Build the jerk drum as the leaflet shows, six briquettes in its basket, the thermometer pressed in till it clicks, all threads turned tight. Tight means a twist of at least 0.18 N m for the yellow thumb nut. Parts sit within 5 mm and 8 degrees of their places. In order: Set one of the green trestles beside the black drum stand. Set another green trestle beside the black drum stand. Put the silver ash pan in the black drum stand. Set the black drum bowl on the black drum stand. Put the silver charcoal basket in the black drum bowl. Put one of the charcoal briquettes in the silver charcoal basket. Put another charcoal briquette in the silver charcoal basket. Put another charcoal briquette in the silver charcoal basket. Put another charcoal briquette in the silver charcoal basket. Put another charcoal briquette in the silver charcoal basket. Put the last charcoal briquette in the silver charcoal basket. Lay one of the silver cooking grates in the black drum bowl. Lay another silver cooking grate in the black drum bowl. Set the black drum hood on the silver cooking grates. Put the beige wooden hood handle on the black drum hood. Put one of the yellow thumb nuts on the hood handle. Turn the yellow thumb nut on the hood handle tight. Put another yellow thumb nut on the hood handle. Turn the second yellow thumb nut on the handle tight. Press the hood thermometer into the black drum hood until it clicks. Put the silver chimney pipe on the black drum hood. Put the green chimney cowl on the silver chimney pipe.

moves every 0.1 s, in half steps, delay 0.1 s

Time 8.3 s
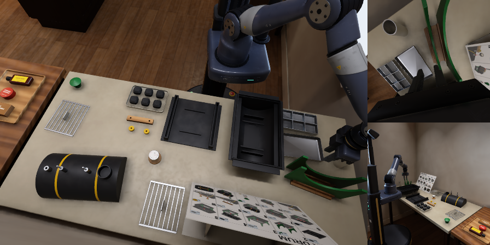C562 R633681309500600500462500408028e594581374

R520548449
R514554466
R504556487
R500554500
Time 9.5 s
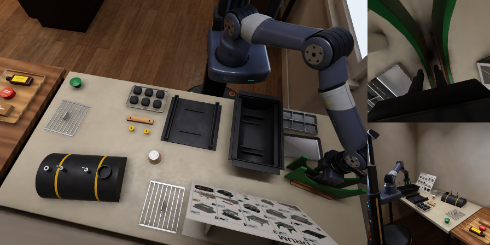C562 R636708300500600500462500408028e600604362

R498498502500500500472
hold
hold
hold
hold
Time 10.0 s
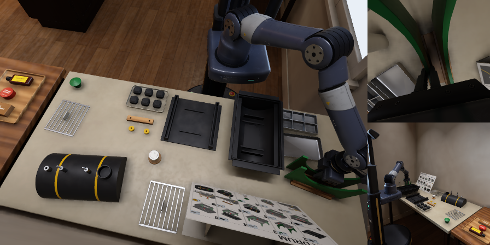C562 R636708300500600500462500408008e600604362

hold
R498484502
R498462502
R498434502
R497414504
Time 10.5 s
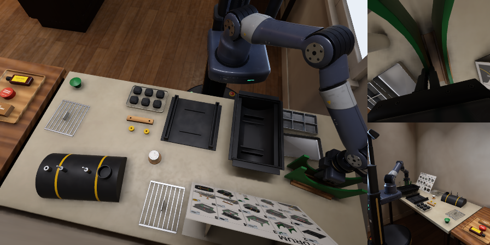C562 R636705300500600500462500408007e600602362

R489402511498504500500
R478398521500510500500
R462404533500514500500
R447420545500520500500
